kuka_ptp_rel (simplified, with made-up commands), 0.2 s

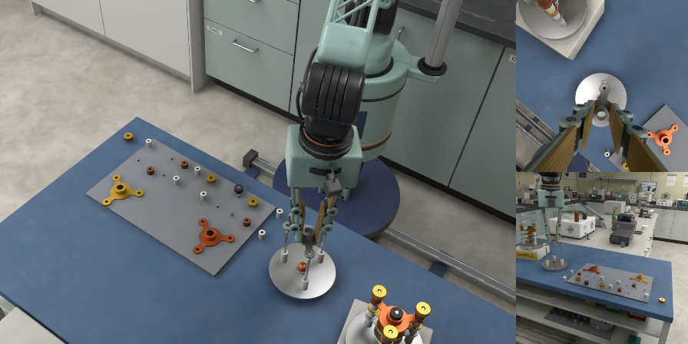R joints -4 33 89 0 58 -17, 842 58 1029, 0 0 -100, 37 -93 1, 27. Torso joints 27. Base. Camera 1555 172 1939, -66 -21 -73, -34 94 4

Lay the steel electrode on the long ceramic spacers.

PTP_REL {A1 -0.05, A2 0.12, A3 0.21, A4 0.00, A5 -0.33, A6 0.05}
GRIP(0.0)
